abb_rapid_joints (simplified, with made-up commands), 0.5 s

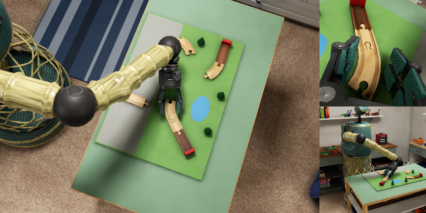R joints 100 9 54 81 72 105 145, 845 -109 42, 21 -82 -53, -97 -25 0, 54. Torso joints 601. Camera 840 -532 1409, -2 29 -96, 98 21 4
MoveAbsJ [99.5,9.1,53.5,81.2,72.3,105.2,145.5], v10, fine, tool0;
g_MoveTo 53.6;
Set_torso [600.7];

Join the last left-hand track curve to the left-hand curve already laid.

MoveAbsJ [103.7,7.0,49.6,82.1,76.8,102.1,145.4], v50, fine, tool0;
g_MoveTo 59.6;
Set_torso [599.6];
